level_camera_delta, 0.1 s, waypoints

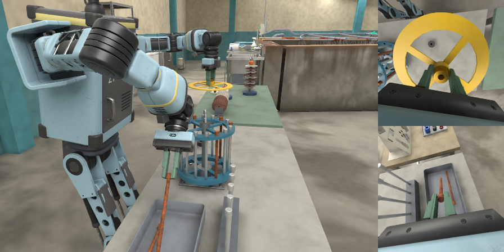R -59 373 639, -13 75 -65, -98 0 20, 15. L 105 246 1317, -1 100 1, 51 0 86, 37. Base. Camera 571, 0 34 94, 100 1 0

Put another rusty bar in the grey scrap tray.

R499570500507500498496 L499499499499500498491 B499500500
